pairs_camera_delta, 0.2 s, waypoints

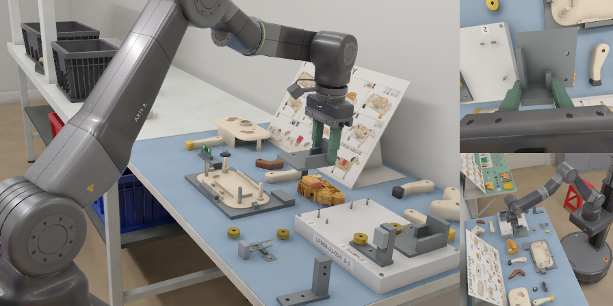R 209 -3 1165, -4 93 36, -44 -34 83, 47. Base. Camera 545, 3 -93 -36

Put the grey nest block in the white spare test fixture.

position x=+42 y=+10 z=-30 rotation rx=-0.5 ry=-0.9 rz=-0.6 grip=-11 | base forward=+0 left=+1 turn_left=+0.0
